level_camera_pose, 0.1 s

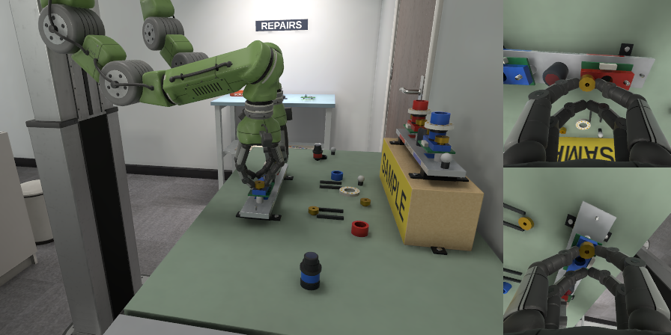R 9 281 744, -3 99 11, -98 0 -21, 18, tips 18 -17 146, 18 17 146, -18 8 143, -18 -6 143. L 67 282 888, 12 99 -2, 19 0 98, 18, tips 19 17 146, 18 -17 146, -18 -7 142, -18 6 143. Base. Camera 366, -1 33 95, 100 2 0
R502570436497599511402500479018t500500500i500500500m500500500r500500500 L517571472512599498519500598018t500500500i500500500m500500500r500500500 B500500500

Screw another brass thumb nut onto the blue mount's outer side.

R504570436503599511404500529004t500505499i500494498m500504502r500496502 L516571470509599493564500577004t500496499i500508497m500497502r500503502
